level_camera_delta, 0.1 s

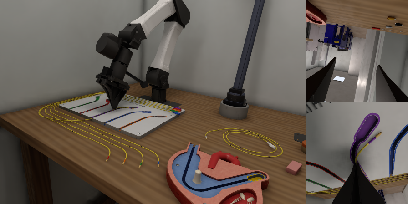R -123 244 691, -30 90 -32, 73 0 -68, 2. L 362 144 268, -62 41 -67, 74 -1 -68, 75. Camera 1089, 2 31 95, 100 -5 0

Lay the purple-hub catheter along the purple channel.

R500500500500500500515 L500500500
